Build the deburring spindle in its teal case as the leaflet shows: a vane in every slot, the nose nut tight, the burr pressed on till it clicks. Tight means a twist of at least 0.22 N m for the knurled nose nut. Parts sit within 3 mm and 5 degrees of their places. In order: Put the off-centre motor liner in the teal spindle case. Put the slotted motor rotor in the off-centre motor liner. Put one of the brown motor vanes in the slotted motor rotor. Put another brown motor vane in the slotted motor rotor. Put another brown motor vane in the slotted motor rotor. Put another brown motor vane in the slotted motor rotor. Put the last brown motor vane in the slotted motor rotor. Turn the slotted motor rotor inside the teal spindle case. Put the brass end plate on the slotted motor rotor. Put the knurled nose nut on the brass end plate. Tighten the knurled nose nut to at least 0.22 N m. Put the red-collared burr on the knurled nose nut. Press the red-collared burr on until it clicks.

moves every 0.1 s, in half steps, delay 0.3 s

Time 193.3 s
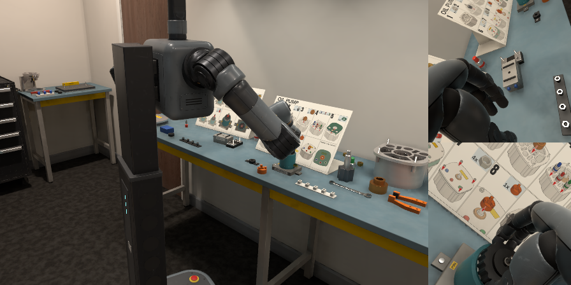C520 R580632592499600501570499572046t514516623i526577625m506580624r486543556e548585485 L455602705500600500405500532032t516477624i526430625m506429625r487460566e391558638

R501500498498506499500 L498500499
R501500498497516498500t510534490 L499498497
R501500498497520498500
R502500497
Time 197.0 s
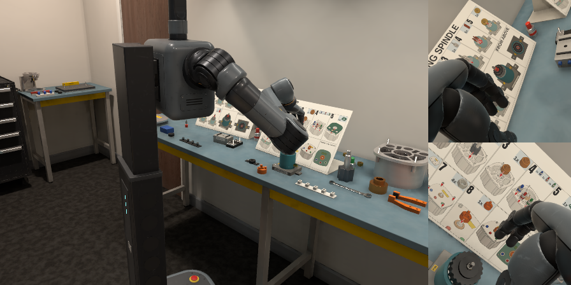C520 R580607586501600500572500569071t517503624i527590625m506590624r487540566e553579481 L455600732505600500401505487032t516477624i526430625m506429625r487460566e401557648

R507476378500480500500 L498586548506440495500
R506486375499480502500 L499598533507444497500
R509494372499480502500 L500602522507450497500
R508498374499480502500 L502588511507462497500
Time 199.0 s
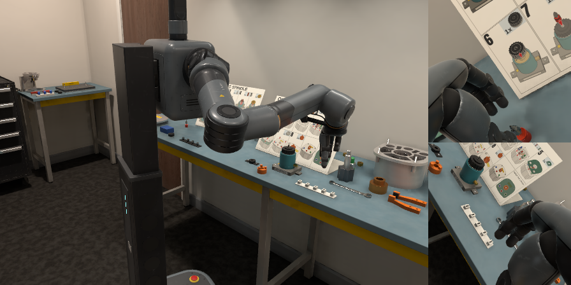C520 R586602493500600500534500594071t517503624i527590625m506590624r487540566e503557426 L455638754507599512445514417032t516477624i526430625m506429625r487460566e411573646

L499538504
L499552504
L499546502
L500530500
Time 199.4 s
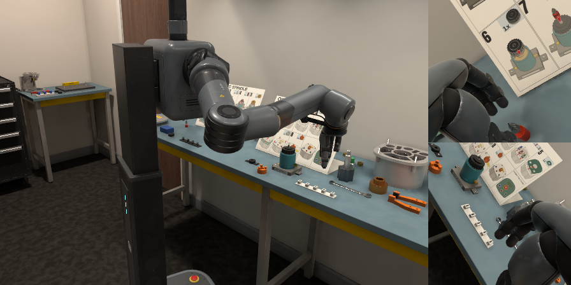C520 R586603493500600500534500594071t517503624i527590625m506590624r487540566e503557426 L455640754507599512445514418032t516477624i526430625m506429625r487460566e412574647

L500514500
hold
L500500500
hold
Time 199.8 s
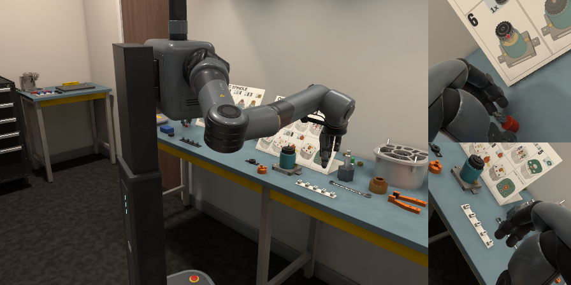C520 R586602493500600500534500594071t517503624i527590625m506590624r487540566e503557426 L455650755507599511445514418032t516477624i526430625m506429625r487460566e418576648

hold
L500504500
L500510500
L500512500
L500510500
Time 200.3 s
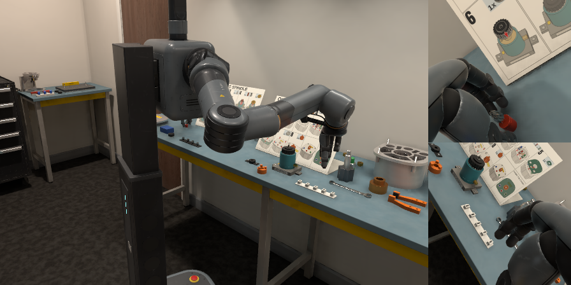C520 R586603493500600500534500594071t517503624i527590625m506590624r487540566e503557426 L455650755507599512445514418032t516477624i526430625m506429625r487460566e418577648

L500500500
hold
L499500502t501500500
hold
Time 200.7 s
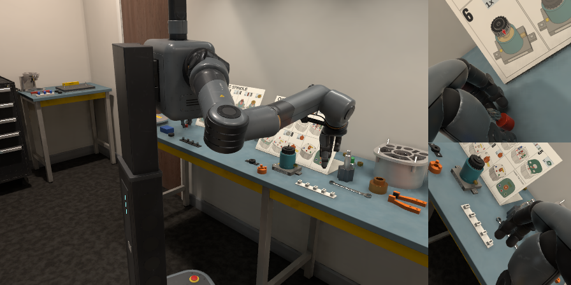C520 R586603493500600500534500594071t517503624i527590625m506590624r487540566e503557426 L455652755507599512445514418032t516477624i526430625m506429625r487460566e420577649

hold
hold
L501500498
L500500497500502497500t500496500i500504500m500504500
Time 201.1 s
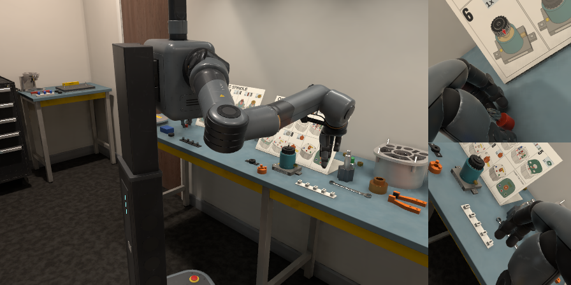C520 R586602493500600500534500594071t517503624i527590625m506590624r487540566e503557426 L455652755507599511445514418031t517477624i526430625m506429625r487460566e419577648

Lt500494500i499506500m500506500
Li499506500m500506500
Lt500495500i499506500m500506500
Lt500495500i499506500m500506500
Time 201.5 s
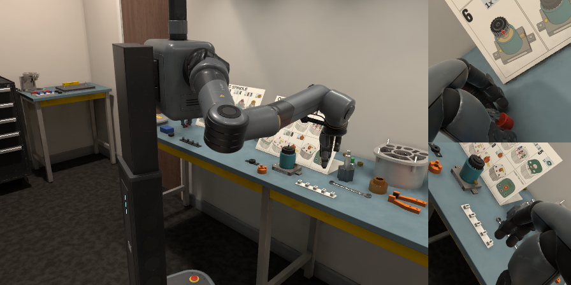C520 R586603493500600500534500594071t517503624i527590625m506590624r487540566e503557426 L455652754509599511444514418028t517475624i525432625m506431625r487460566e419577648

Lt500495500i499507500m500506500
Lt500495499i499507499m500506499
Lt500500499i500502499
Lt501485495i499508497m500507497r500500499
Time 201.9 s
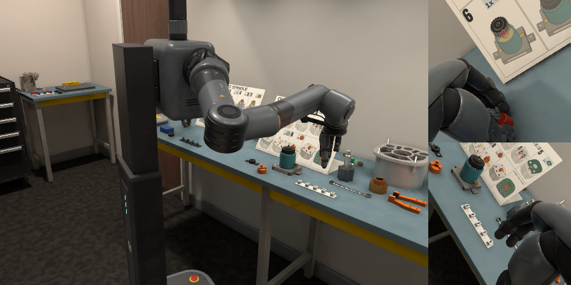C520 R586603493500600500534500594071t517503624i527590625m506590624r487540566e503557426 L455652754509599511444514418014t517469624i525439625m506439625r487460566e419577648

Lt503470488i499514494m500512493r500500497
L500498500t505460481i498519492m500517491
L501486498t505463482r500500497
L501472498i498519492m500518490r500500497
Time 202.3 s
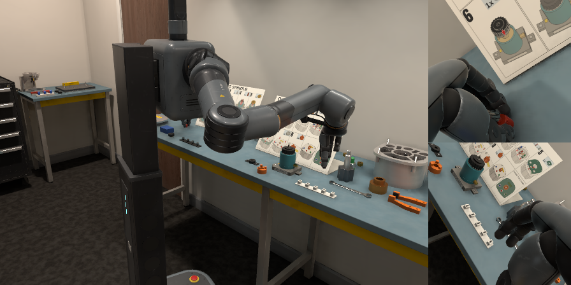C520 R586602493500600500534500594071t517503624i527590625m506590624r487540566e503557426 L455652754509599511444514418010t517468623i524442625m506442625r487460566e419577648

L500464500
L500466500m500519489r500500497
L500480500
Lr500499497
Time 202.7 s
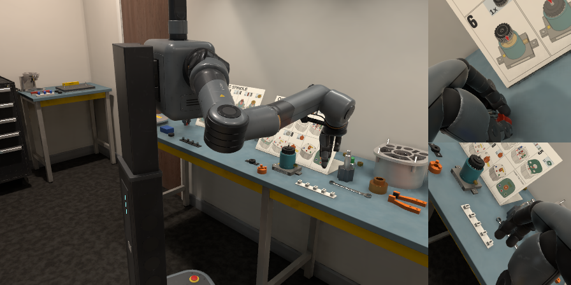C520 R586603493500600500534500594071t517503624i527590625m506590624r487540566e503557426 L455648754509599511444514418007t517465623i524443624m506441625r487459562e417576648

hold
hold
L501484498r500499498
L502466497
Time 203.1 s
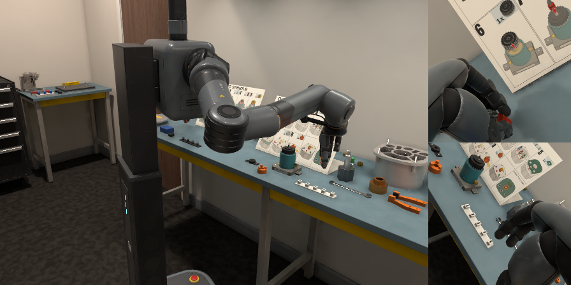C520 R586602493500600500534500594071t517503624i527590625m506590624r487540566e503557426 L455644754509599511444514418007t517465623i524443624m506441625r487459559e415575647

L504442491
L513426482
L522418469500502500500
L532422457
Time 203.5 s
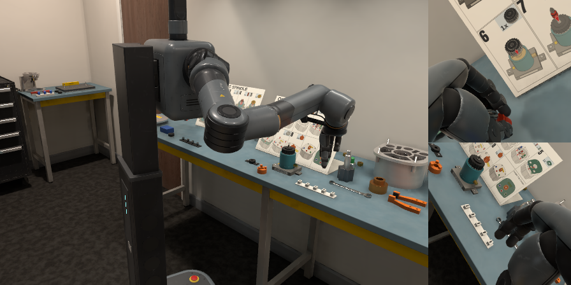C520 R586602493500600500534500594071t517503624i527590625m506590624r487540566e503557426 L456639754509599511444514418007t517465623i524443624m506441625r486458556e413574647

L542432444498504499500
L552442432497504500500
L560452420497504500500
L569460412498504499500
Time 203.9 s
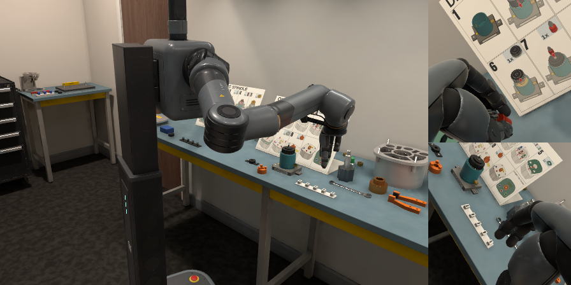C520 R586602493500600500534500594071t517503624i527590625m506590624r487540566e503557426 L461622747509599512443515419007t517465623i524443624m506441625r486458556e403569643

L572472404498504499500
L574480401498506499500
L577486400
L578492398497506500500
